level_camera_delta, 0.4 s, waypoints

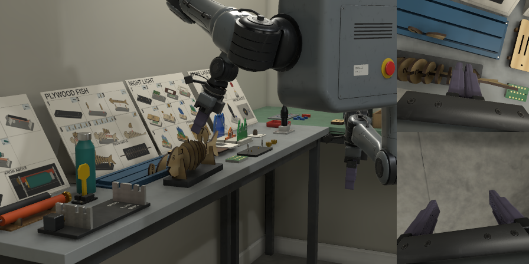R 496 509 2098, -4 100 8, 28 -6 96, 94. L -6 321 2026, -40 90 18, 40 -1 92, 5. Base. Camera 1321, 0 16 99, 100 1 0

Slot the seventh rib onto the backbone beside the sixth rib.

R500499500 L499507500500501500495 B500500500
